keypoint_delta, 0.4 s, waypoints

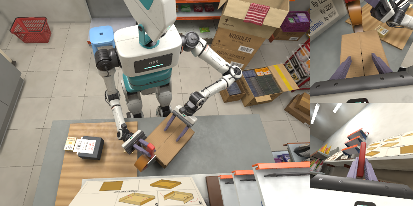R -11 849 186, 61 -61 -50, -69 -9 -72, 22. L 110 1003 320, -44 76 -48, -73 1 68, 79. Base. Camera 1124, 1 89 46, 100 -1 0

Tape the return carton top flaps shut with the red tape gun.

R515456513482496485511500515 L499505500499503506506504500 B500500500
